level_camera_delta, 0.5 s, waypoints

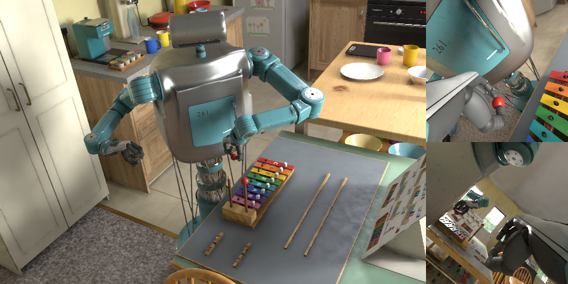R -366 918 1315, 67 65 -36, 57 -76 -31, 11, tips 17 28 107, 18 65 108, 6 43 74. L -9 951 1340, 0 100 0, 61 0 -79, 11, tips 17 -28 107, 18 -64 108, 7 -44 63. Base. Camera 1098, -5 54 84, 100 9 0

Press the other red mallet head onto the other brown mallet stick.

R501501500500500500501t500500501i500501500m500500499 L474450401499409500489t501490495i502512494m500500500 B500500500
